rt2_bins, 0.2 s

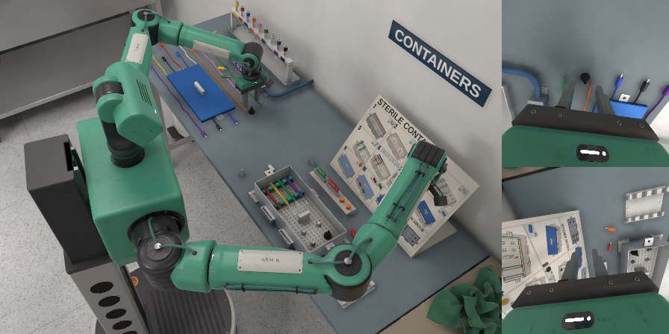R 745 -233 186, 0 0 -100, -98 -21 0, 27. L 530 446 59, 0 0 -100, -97 -22 0, 40. Base. Camera 82 -794 1274, 21 60 -77, 94 -34 0

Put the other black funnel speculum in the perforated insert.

0 128 128 128 128 128 128 193 129 126 128 128 128 128 162 128 128 128
